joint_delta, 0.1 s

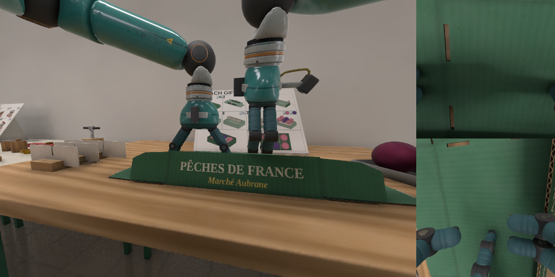R joints 131 49 -83 115 85 -84 -85, 478 -16 68, 31 0 -95, -95 -1 -31, 41, tips 0 -31 130, 12 27 129, -12 27 129. L joints 134 60 -101 109 -76 72 -17, 488 109 16, 1 0 -100, 2 -100 0, 126, tips 0 76 145, 12 -75 147, -12 -75 146. Torso joints 334. Base. Camera 178 20 117, 97 21 -12, 21 -98 0

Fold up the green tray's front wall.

R501492511397547493401499t500500500i500501502m500501502 L487493492497491491496492t500499501i500504501m500504501 B500500500
